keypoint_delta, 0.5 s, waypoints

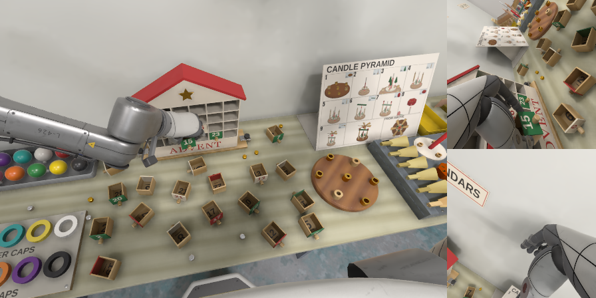R 224 77 500, 0 100 0, -18 0 98, 104, tips 9 -10 133, 25 112 135, 7 113 135, -11 113 131. L -107 506 415, -15 91 39, -94 0 -35, 25, tips 14 -21 134, 16 -77 135, 7 -49 68, -11 -46 60. Base. Camera 658, 0 80 60, 100 0 0

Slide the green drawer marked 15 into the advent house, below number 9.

R500500500 L496504496516492527490492512t500485497i501514497m500501501r500501500 B500500500
